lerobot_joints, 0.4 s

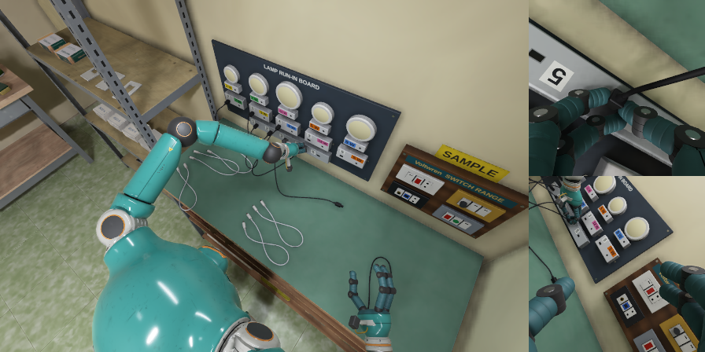R joints 50 130 -87 131 68 66 44, 379 -367 260, 80 60 7, 26 -46 85, 79, tips 0 -48 146, 12 47 147, -12 48 147. L joints 124 39 -116 82 56 -46 37, 721 74 148, 76 0 -65, -34 85 -40, 0, tips 0 10 143, 12 -13 146, -12 2 141. Torso joints 434. Base. Camera 104 -300 1024, 40 38 -83, 61 -79 -7
{"right_j1.pos": 49.9, "right_j2.pos": 130.4, "right_j3.pos": -86.7, "right_j4.pos": 131.3, "right_j5.pos": 67.9, "right_j6.pos": 65.7, "right_j7.pos": 44.1, "right_grip.pos": 63, "right_thumb_x.pos": 0.0, "right_thumb_y.pos": -48.4, "right_thumb_z.pos": 145.8, "right_index_x.pos": 11.5, "right_index_y.pos": 47.5, "right_index_z.pos": 146.8, "right_middle_x.pos": -11.5, "right_middle_y.pos": 47.8, "right_middle_z.pos": 146.5, "left_j1.pos": 124.4, "left_j2.pos": 39.1, "left_j3.pos": -115.5, "left_j4.pos": 81.8, "left_j5.pos": 56.3, "left_j6.pos": -46.1, "left_j7.pos": 37.3, "left_grip.pos": 0, "left_thumb_x.pos": 0.0, "left_thumb_y.pos": 10.0, "left_thumb_z.pos": 143.1, "left_index_x.pos": 11.5, "left_index_y.pos": -13.3, "left_index_z.pos": 146.0, "left_middle_x.pos": -11.5, "left_middle_y.pos": 2.0, "left_middle_z.pos": 141.1, "t1.pos": 433.7, "forward.pos": 0.0, "left.pos": 0.0, "turn_left.pos": 0.0}

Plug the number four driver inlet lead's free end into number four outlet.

{"right_j1.pos": 49.9, "right_j2.pos": 130.5, "right_j3.pos": -86.8, "right_j4.pos": 131.3, "right_j5.pos": 67.9, "right_j6.pos": 65.7, "right_j7.pos": 44.1, "right_grip.pos": 63, "right_thumb_x.pos": 0.0, "right_thumb_y.pos": -48.2, "right_thumb_z.pos": 145.7, "right_index_x.pos": 11.5, "right_index_y.pos": 47.6, "right_index_z.pos": 146.5, "right_middle_x.pos": -11.5, "right_middle_y.pos": 47.4, "right_middle_z.pos": 146.4, "left_j1.pos": 124.6, "left_j2.pos": 39.5, "left_j3.pos": -115.3, "left_j4.pos": 83.2, "left_j5.pos": 54.8, "left_j6.pos": -47.4, "left_j7.pos": 39.0, "left_grip.pos": 0, "left_thumb_x.pos": 0.0, "left_thumb_y.pos": 0.5, "left_thumb_z.pos": 139.1, "left_index_x.pos": 11.5, "left_index_y.pos": -3.0, "left_index_z.pos": 142.7, "left_middle_x.pos": -11.5, "left_middle_y.pos": 4.3, "left_middle_z.pos": 140.0, "t1.pos": 433.7, "forward.pos": 0.0, "left.pos": 0.0, "turn_left.pos": 0.0}
